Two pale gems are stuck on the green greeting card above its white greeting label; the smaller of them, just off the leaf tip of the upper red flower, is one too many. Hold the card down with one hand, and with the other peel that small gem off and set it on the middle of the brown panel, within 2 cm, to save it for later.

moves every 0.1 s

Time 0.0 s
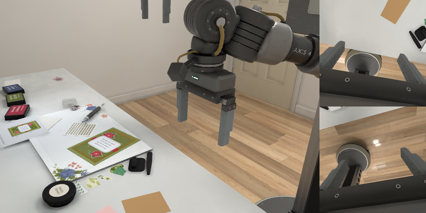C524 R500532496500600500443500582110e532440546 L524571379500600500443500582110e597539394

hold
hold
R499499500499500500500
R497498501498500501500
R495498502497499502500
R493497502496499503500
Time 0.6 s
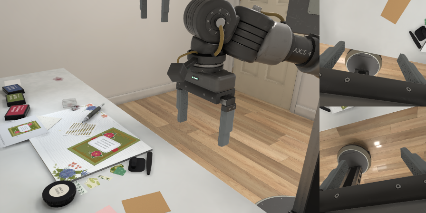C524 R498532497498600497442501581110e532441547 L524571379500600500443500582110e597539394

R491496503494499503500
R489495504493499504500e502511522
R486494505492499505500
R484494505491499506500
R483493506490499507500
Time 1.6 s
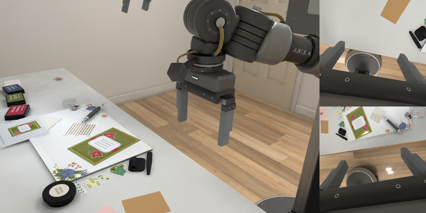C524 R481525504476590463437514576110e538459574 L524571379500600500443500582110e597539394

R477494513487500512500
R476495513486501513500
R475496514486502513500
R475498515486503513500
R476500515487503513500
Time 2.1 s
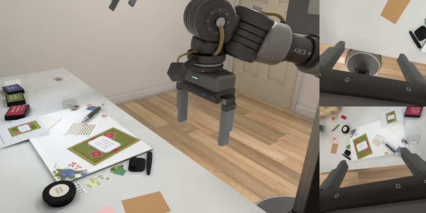C524 R469523511457572445436518574110e543482589 L524571379500600500443500582110e597539394

R477503513488504514500
R477506511488505514500
R477509509488506513500e509570499
R479513506488506512500e507570491
R480516501488506511500e506573482
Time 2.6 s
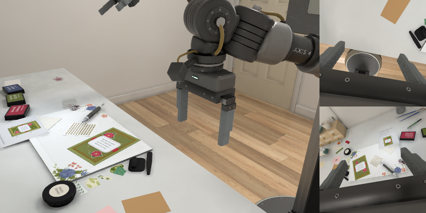C524 R458528516439548437438520576110e547515590 L524571379500600500443500582110e597539394

R481519496489507509500e504570474
R482521490490507508500e503569466
R484523484491506507500e502565458
R486524477492506506500e502561451
R487524469492505505500e502556444
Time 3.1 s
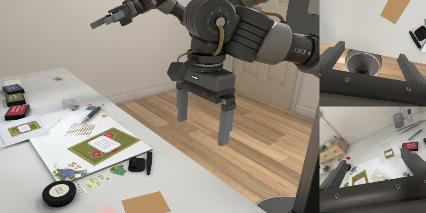C524 R449539509428530438443525578110e549547573 L524571379500600500443500582110e597539394

R489524462492505503500e501550438
R490522457493504502500e500544432
R491520452494504500500e500537427
R490518448495504498500e499529423
R490516446496505497500e499520420
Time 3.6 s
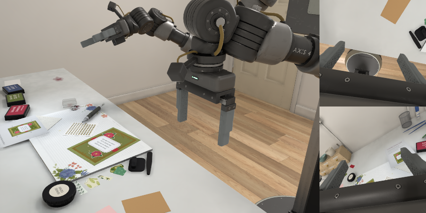C524 R444549486423523440448533579110e548567539 L524571379500600500443500582110e597539394

R491515444498504494500e500511419
R494515440499503491500e500503418
R498515434499500489500e500495418
R504516426500498485500e501487419
R511516415500496478500e499476421
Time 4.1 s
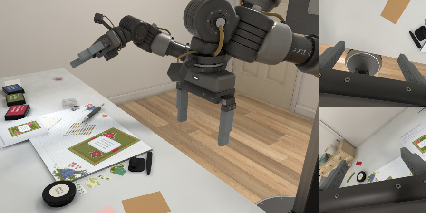C524 R442557453429536440456543579110e548568499 L524571379500600500443500582110e597539394

R518515412501496471500e495468431
R522514422502499465500
R522514443504505461500
R520515467507512460500e480467480
R517516487510518462500e478471492
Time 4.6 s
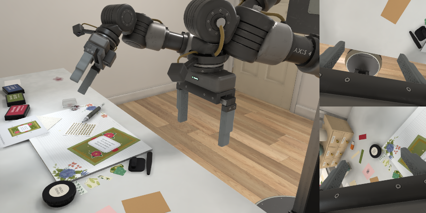C524 R452565423459574447494556583110e543552475 L524571379500600500443500582110e597539394

R514515504512523467500e479475499
R511512513513525472500
R510509518513525476500
R509507521513524480500
R509505522513523483500
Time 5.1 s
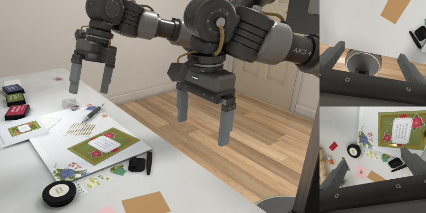C524 R458570430481596478550528582110e534541475 L524571379500600500443500582110e597539394

R508503521512522487500
R507502521511520489500
R507500518510517491500
R506499516509515493500
R505498513507512495500
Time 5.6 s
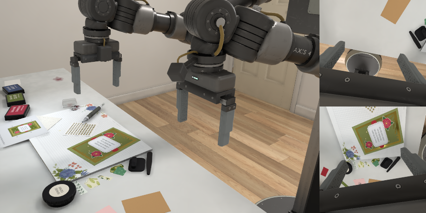C524 R461571439494600499576505565110e530535477 L524571379500600500443500582110e597539394

R503499510505509496500
R502499507503506497500
R501499503502503499500
hold
hold
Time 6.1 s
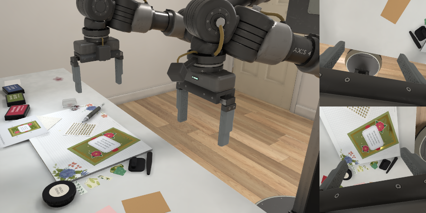C524 R462571442497600504581500559110e529534477 L524571379500600500443500582110e597539394

hold
R500501501 L501501500
R500506501e499506500 L501506500e500507500
R500513500e499513500 L500513500e500514500
R500521499e500520500 L500521500e500521500
R500526499e501523500 L499526500e501523500
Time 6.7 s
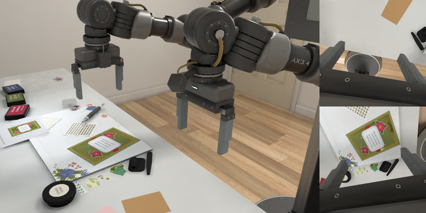C524 R462577442497600504581500559110e529538477 L524577379500600500443500582110e597543394

R500528500e501524501 L500528500e501524500
R500525500e500523501 L500525500e501523500
R500522501e500523500 L501522500e500523500
R501522500e500523500 L500522500e500523500
R501522500e500523500 L500522500e500523500
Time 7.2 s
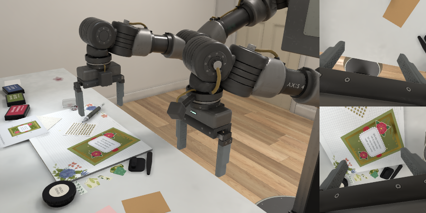C524 R462589442497600504580500559110e529550478 L524590379500600500443500582110e598555394

R500522500e500523500 L500522500e500523500
R500522500e500523500 L500522500e500523500
R500522500e500523500 L500522500e500523500
R500523500e500523500 L500523500e500523500
R500523500e500523500 L500523500e500523500
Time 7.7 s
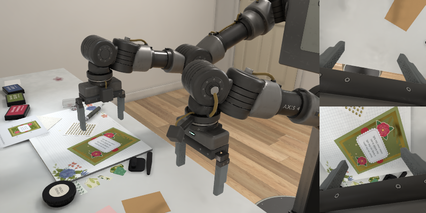C524 R462600442497600503581500559110e529561477 L524601379500600500443500582110e598566394

R500521500e500522500 L501521500e500522500
R501515500e499520499 L501515500e499520499
R500507500e499512499 L500507500e499512499
Re499504500
hold
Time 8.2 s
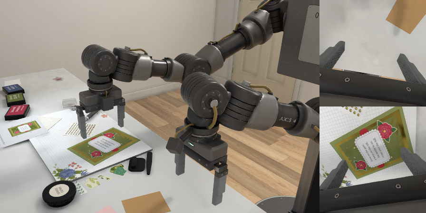C524 R461605442497600503580500559110e528569477 L524606379500600500443500582110e597574394

hold
R501501500
hold
R500501500500500500460 L499500499500500500496
R497503500500500500460 L496499498499500502500
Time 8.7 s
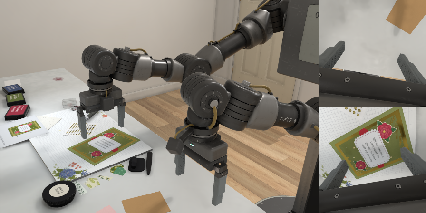C524 R461606442497600503580500559110e528569477 L524606379500600500443500582106e597573394

R495507499500500500460 L490496498499500504484
R493513499 L482494499498501506500
R494514499500500500460 L480493500497501507500
R496508500500500500460 L487496501
R499502500500500500460
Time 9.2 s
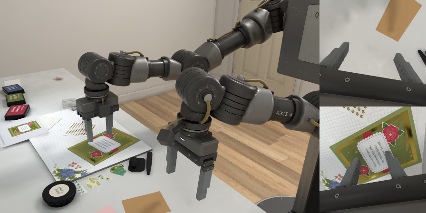C524 R459610442498600504581500559044e527566478 L517604379492600497444498583094e595570394

R500499500500500500465
R500500499 L500500500e498494496
Le497490495
L500500500e496487493
R501500500 Le496487493
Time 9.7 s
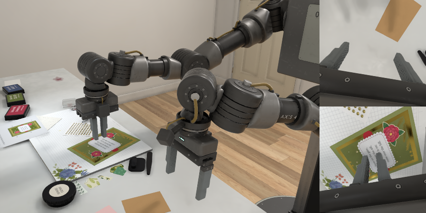C524 R459610441498600504581499559016e527565477 L517604379492600496444498582094e594567393

Le496486491
Le495482490
Le495479488
Le495476487
L500499500e495472486
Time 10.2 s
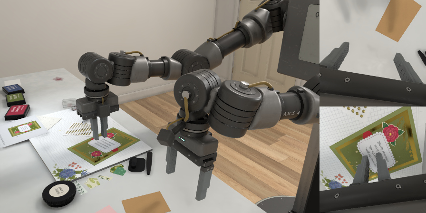C524 R459610441498600504581500559016e527565478 L517604379491600496443498582094e592558388

Le495468486
L500499500500500500487e496466486
R499504500 L496498504500501502500e496477495
R498511500 L488495511499502505476e497492504
R498514500 L482493518498504508500e498505510
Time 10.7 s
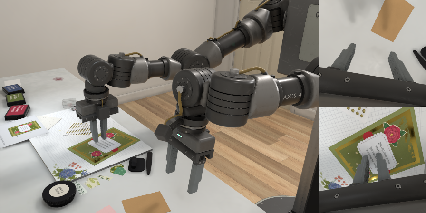C524 R458613441498600504581499559016e527565478 L514603381487599495445497583069e590547384

R499511500 L482493522497504509488e499511512
R499507500 L485495524497505510500e500515512
R500505500 L487496524497506510487e502519510
R500504500 L489497525498507510500
R501504500 L490496527498508509488
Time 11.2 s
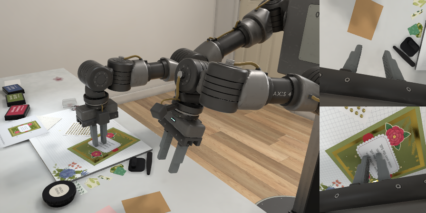C524 R458616441498600504581500559016e527565478 L507600393470595493455492589037e590554390

R501504500 L491497527498509509500
R503504500 L491497527498509509489
R507504501500500500500 L492499526498510509500
R512504502 L493499526498511509489
R516504504 L494499525498511509500
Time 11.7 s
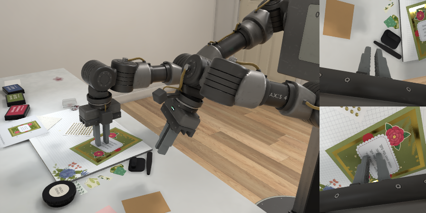C524 R461616442497600503581501559016e528569478 L503599407455589496472490595010e592563394

R518504505 L494499526499512508490
R518504505 L494499525499512508500
R517504504 L494499524499512508500
R514504503 L495500523498512507500
R510504502 L495500522498512507500
